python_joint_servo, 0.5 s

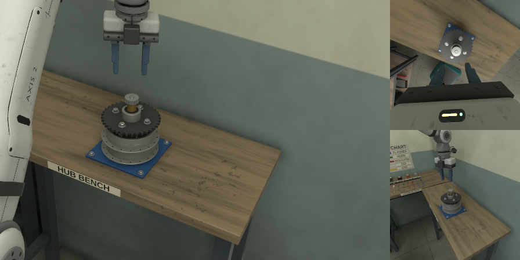R joints -25 35 85 0 60 161, 604 253 1066, 0 0 -100, 69 -72 0, 49. Torso joints 566. Camera -81 -366 1581, 69 43 -59, 59 -80 11
arm.servo_j([-0.435, 0.613, 1.481, -0.003, 1.049, 2.818])
arm.gripper.move(0.049)
torso.move(0.566)

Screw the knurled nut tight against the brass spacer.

arm.servo_j([-0.436, 0.575, 1.509, -0.004, 1.061, 2.818])
